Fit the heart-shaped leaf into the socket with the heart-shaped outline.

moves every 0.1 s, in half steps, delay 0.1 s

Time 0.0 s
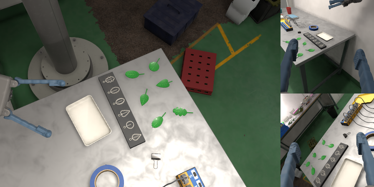C567 R454690319594530487475542413124e391592356 L503687474471519406405508530124e470728573

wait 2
R498500498502502502500
R495500495507506503500e524496508
R490500492513510504500e545494512
R488500490519514503500e568494518
R488498488523520504500e588496524
R489496486527524505500e605500531
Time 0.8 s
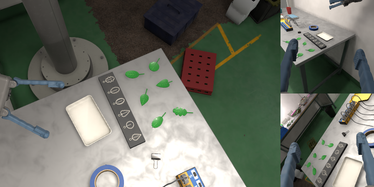C567 R453690317593533484469548418124e401591359 L503687474471519406405508530124e470728573

R493494485529526505500e623508538
R499492484531528502500e641520545
R506492487531530500500e652536551
R515492493532530498500e659552558
R526494497532530496500e663570565
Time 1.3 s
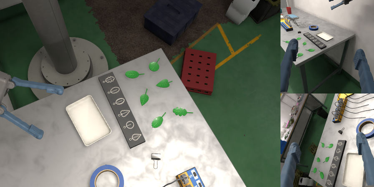C567 R452688315589539475455561435124e422593366 L503687474471519406405508530124e470728573

R538496505531528494500e660588574
R547500514529526493500e653604579
R555504524529522491500e640616584
R561510533528518489500e624624585
R565514541528514487500e606628586
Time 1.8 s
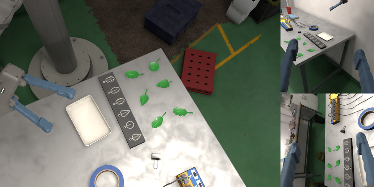C567 R460688317584543468447576463124e460616385 L503687474471519406405508530124e470728573

R563518545526510487500e587626584
R560522550526508487500e568620581
R554524551524506487500e552608574
R546524550522504488500e538594564
R539520544518502488500e526578552
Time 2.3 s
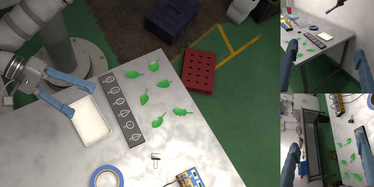C567 R471691325585543470451585480124e473636399 L503687474471519406405508530124e470728573

R529516533515500491500e516558540
R519512523509500494500e509538527
R510506512e505520513
hold
hold
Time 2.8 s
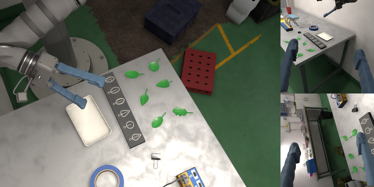C567 R477695332587541473455589489124e477648408 L503687474471519406405508530124e470728573

hold
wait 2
R499500494
R497500486502502502500e501518496
R496500476503504504500e503532495
R496498468503506506500e503546495
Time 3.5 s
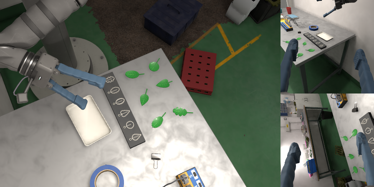C567 R477695331587541473455589490124e477648407 L503687474471519406405508530124e470728573

R497496462501506506500e503556493
R500496455501508508500e501568494
R504496455502508510500e499582492
R512496453504508511500e495594493
R521498458504506511500e489604494
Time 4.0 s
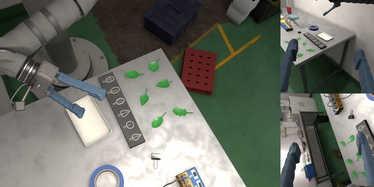C567 R477694321582548470448586494124e477664405 L503687474471519406405508530124e470728573

R532502466506504513500e483612495
R545508477507502517500e476620500
R564520494512500518500e468628504
R582534513514498522500e459632510
R600554536519496525500e452630515
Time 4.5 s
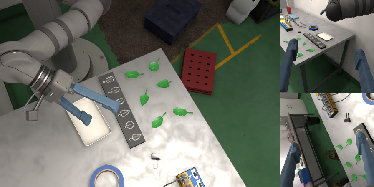C567 R487696317575560473438578501124e472688405 L503687474471519406405508530124e470728573

R615572560522496530500e447624520
R621588583523494534500e446612524
R620596598517494537500e446598526
R611596605507494539500e450582526
R599588606497492541500e455568523
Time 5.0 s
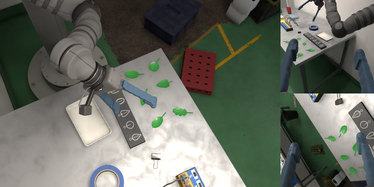C567 R511713333557580484420559508124e461710409 L503687474471519406405508530124e470728573

R586578600485490541500e463554517
R574568592475486541500e468542512
R564560584468484538500e471536509
R555556577466484535500e473530507
R546554573463484531500e475528507
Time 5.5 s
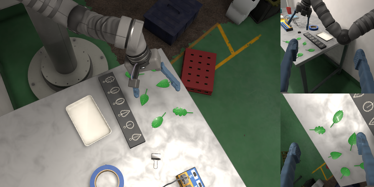C567 R525726350535590476406535495124e456718412 L503687474471519406405508530124e470728573

R539554570462484527500e475528509
R533554567464484525500e477526508
R526554562468484522500e477524506
R519550558471486518500e479522506
R513546550474488515500e481520506
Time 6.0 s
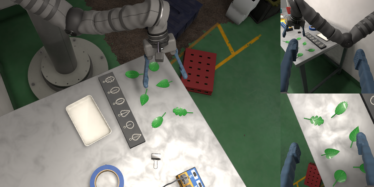C567 R533738365520586454403511477124e450724414 L503687474471519406405508530124e470728573

R510540543478490512500e483516505
R509534535481490510500e487512505
R505526528487492506500e490510502
R503518518493494503500
hold
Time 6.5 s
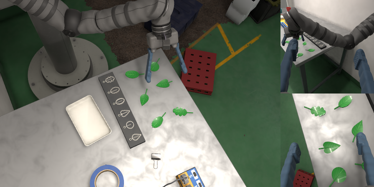C567 R535745373518581444404501471124e447727415 L503687474471519406405508530124e470728573

R501504504
hold
R500500502500500500500
R500500500
hold
R500508498500500500460
R502534489500500500460
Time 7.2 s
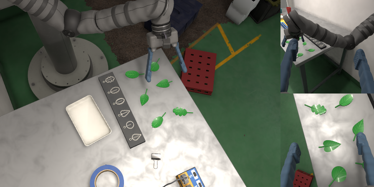C567 R535746373518581444405500470124e447727415 L503687474471519406405508530124e470728573

R501560486500500502460
R503568483
R502562487498500500470
R501548494
R500534498
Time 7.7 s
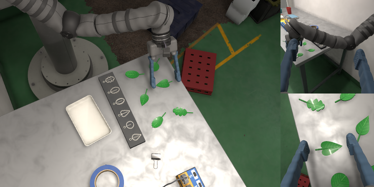C567 R535756371517581444404499471084e445728414 L503687474471519406405508530124e470728573

R500518500
hold
hold
R500502500502500500486
hold
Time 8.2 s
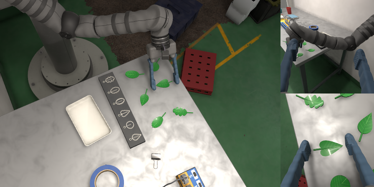C567 R535760371518581443405500470068e444729414 L503687474471519406405508530124e470728573

hold
hold
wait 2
R494474491498498500500
R486450478498496500500e498500480
R467436451500492500500e483508463
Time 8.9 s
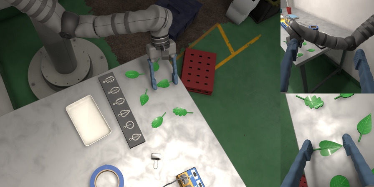C567 R534756369518581444405500469068e443730413 L503687474471519406405508530124e470728573

R449444424500488500500e468518447
R433460403500484502500e452526438
R427474394500482502500e441528434
R425484390500482500500e437526432
R424492388500484500500e433524433
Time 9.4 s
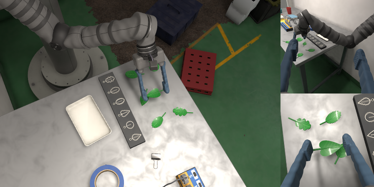C567 R522748351524581446409500459068e434734401 L503687474471519406405508530124e470728573

R424498388498484500500
R424502388498484500500
R425510392498482500500
R430516399500482500500
R444522419500482500500
